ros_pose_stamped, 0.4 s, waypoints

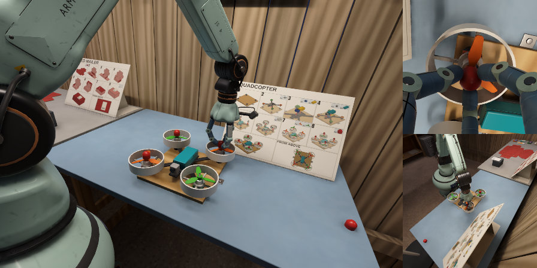R 412 -210 93, 1 0 -100, -95 33 -1, 20, tips 0 -17 146, 16 9 146, -16 9 145. Base. Camera -148 -355 406, 83 33 -45, 40 -91 7
pose: {position: {x: 0.4123, y: -0.2102, z: 0.0934}, orientation: {x: -0.580, y: 0.814, z: -0.004, w: 0.001}}
gripper: {position: 0.0199}
thumb: {thumb_x: 0.0000, thumb_y: -0.0170, thumb_z: 0.1459}
index: {index_x: 0.0160, index_y: 0.0087, index_z: 0.1459}
middle: {middle_x: -0.0161, middle_y: 0.0094, middle_z: 0.1455}
base: {forward: 0.0000, left: 0.0000, turn_left: 0.000}

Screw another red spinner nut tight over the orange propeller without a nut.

pose: {position: {x: 0.4107, y: -0.2096, z: 0.0939}, orientation: {x: -0.747, y: 0.665, z: -0.003, w: 0.001}}
gripper: {position: 0.0249}
thumb: {thumb_x: 0.0000, thumb_y: -0.0192, thumb_z: 0.1457}
index: {index_x: 0.0181, index_y: 0.0095, index_z: 0.1458}
middle: {middle_x: -0.0169, middle_y: 0.0099, middle_z: 0.1454}
